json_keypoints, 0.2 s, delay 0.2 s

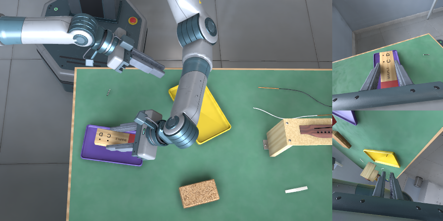R 503 372 116, 9 86 -50, -95 -8 -31, 14. L 722 265 67, -3 -69 -72, -100 3 0, 45. Camera 1007 366 1115, -35 4 -93, -12 99 8
{"right": {"points": [492.3, 269.2, 176.3, 519.1, 373.7, 121.1, 487.1, 370.9, 110.7]}, "left": {"points": [725.6, 348.8, 153.2, 690.1, 266.5, 67.1, 754.7, 264.3, 66.8]}}

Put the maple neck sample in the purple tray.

{"right": {"points": [488.6, 261.3, 182.3, 514.3, 365.6, 126.2, 482.3, 362.5, 115.8]}, "left": {"points": [727.5, 343.7, 147.8, 697.1, 260.4, 62.5, 751.6, 258.5, 62.3]}}
